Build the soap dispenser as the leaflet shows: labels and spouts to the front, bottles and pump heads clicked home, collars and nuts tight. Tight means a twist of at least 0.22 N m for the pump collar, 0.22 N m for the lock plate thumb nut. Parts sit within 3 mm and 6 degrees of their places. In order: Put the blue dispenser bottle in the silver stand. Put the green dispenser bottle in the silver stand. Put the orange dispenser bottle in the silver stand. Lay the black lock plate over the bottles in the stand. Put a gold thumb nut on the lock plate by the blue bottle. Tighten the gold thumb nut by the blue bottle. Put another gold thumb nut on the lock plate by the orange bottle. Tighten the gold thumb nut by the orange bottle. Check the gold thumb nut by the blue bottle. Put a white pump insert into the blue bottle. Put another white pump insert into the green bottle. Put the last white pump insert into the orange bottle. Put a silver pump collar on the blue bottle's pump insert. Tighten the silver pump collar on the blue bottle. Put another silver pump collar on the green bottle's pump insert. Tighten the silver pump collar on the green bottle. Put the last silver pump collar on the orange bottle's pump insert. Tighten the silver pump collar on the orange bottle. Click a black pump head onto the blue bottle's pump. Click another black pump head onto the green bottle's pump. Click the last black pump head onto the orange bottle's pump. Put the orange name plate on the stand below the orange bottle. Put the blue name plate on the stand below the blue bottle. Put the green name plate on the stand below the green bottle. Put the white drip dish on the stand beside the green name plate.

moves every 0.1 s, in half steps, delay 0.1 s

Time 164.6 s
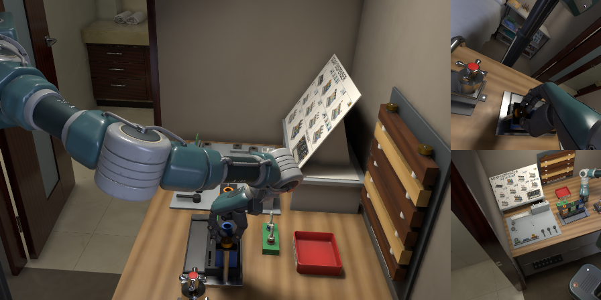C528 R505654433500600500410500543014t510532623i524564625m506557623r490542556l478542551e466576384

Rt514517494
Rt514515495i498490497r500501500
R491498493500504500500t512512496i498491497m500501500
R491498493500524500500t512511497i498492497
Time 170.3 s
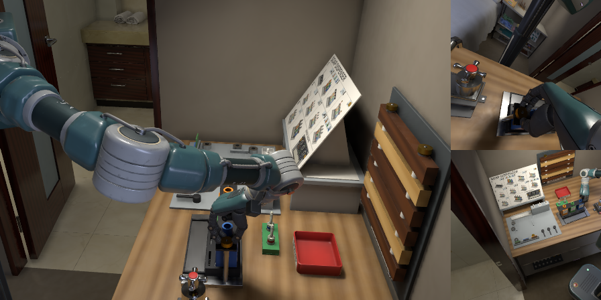C528 R505654432499600500409499542016t509531623i524564625m506560624r490543556l478542551e466577384

R494498496499506498500t514515496m500498499
R493498494499528498500
R493498492500548500500t513516495
R493498492500538500500t514517495m500497499e485494478
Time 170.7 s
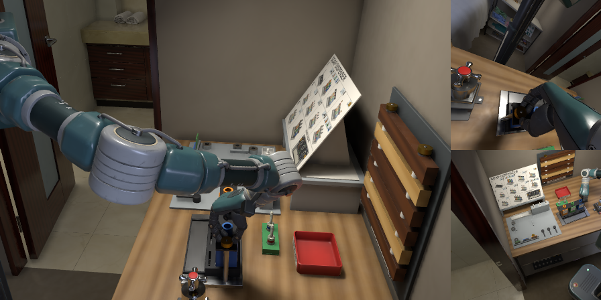C528 R505655433499600500418499557014t510531623i523563625m506559623r490543556l478542551e464577381

R493498492498516501500e495492493
R491498493
Rt515515495
R490498491500506500500t515514496m500499499
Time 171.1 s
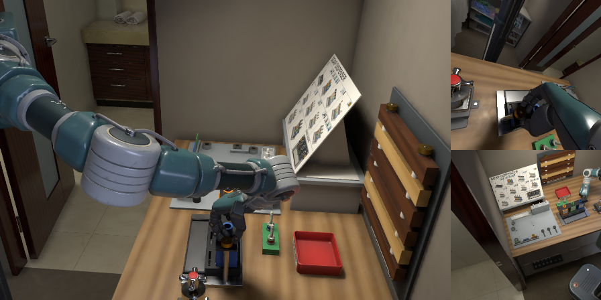C528 R506655433499600500422499563013t509532623i523563625m506558623r490543556l478542551e463575380

R490498491500528500500
R490498491498548501500t514513496
R490498491498538501500
Rt510513497i500493499m500496500
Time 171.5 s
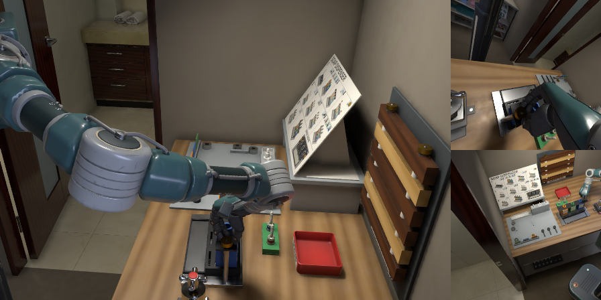C528 R505654433499600501438499579013t505533622i523562625m506559623r490543556l478542551e460575375

R491498493
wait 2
Rt511506499i499497498m500500499r500499502l500499501
Rt511495501i499505499m500508500r500498507l500499502
Rt511488502i500510500m500513501r500498506l501498507
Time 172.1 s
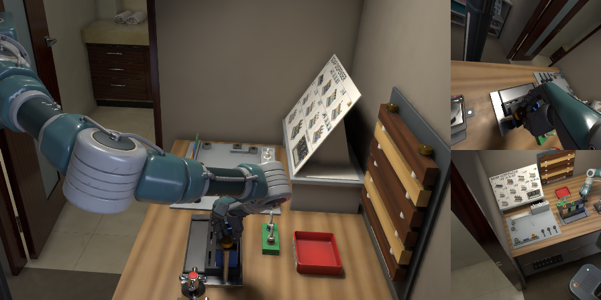C528 R505654433500600501439499580012t504534622i524562625m506559624r490542556l478542551e459574375

Rt512487502i500510500m500513501
Rt508491501i500506501m500507501r500500502
Rt502496500m500502500r500500502l500499502
Rt499500500r500500502l500500502
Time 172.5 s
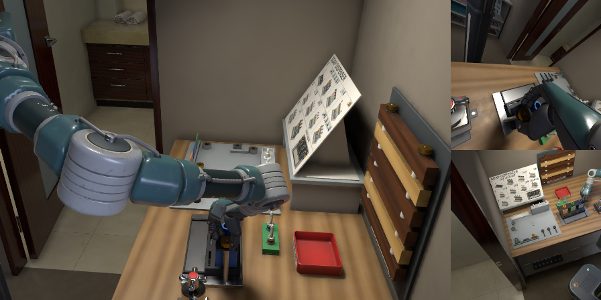C528 R504654431499600500440499580036t516521624i524572625m506573625r490540562l479540558e459574374

Rr500500502
Rr500500502l500500501
hold
hold
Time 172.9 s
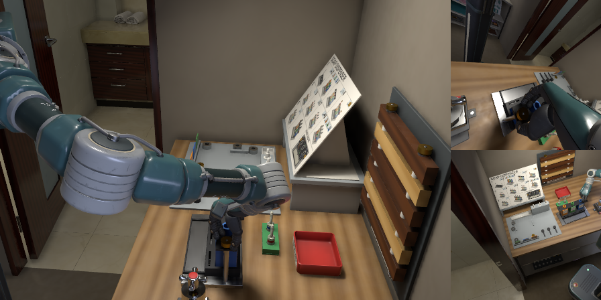C528 R505654432499600500440500580037t515521624i524573626m506573625r490540565l478539560e459575375

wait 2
R498494501t500499500i500501500m500501500
R499476503
R498458505
R503452518500504500500
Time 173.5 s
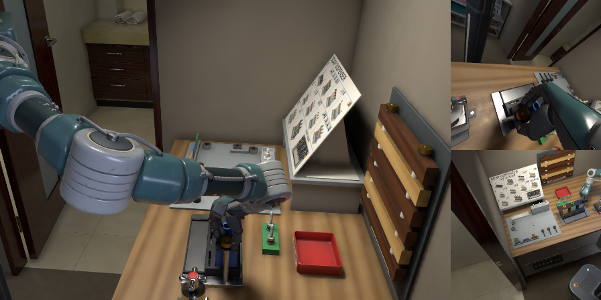C528 R505651432499600500440500580038t515520624i524573626m506573625r490540566l478539560e459573374

R510456539500508500500
R522466571500514500500
R531476599500518500500e543502552
R532482618500522500500e544504560
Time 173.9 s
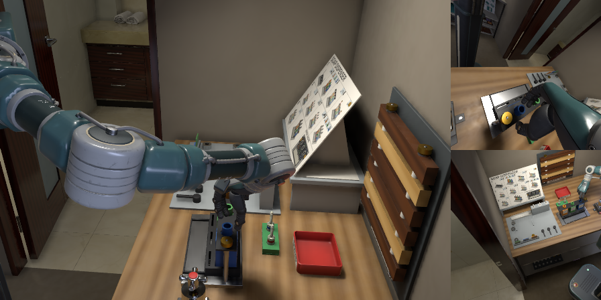C528 R508644440499600500445500583039t515520624i524574626m506574625r490540566l478539560e461573376

R528484624499524498500e541506564
R520486625499524498500e537504565
R513488625500524500500e538500571
R508494628502526499500
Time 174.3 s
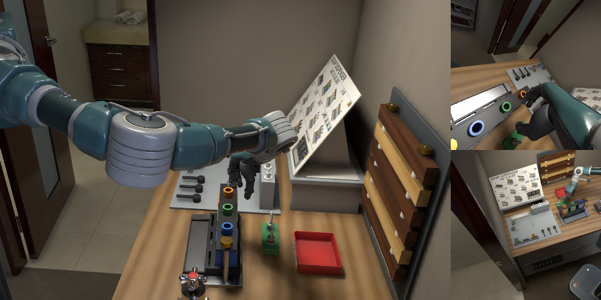C528 R515641466499600499460501591039t515520624i524574626m506574625r490540566l478539560e471573390

R501504628501526497500
R491510628501526497500
R484516626500526500500e522506580
R477522624500526500500e519502583
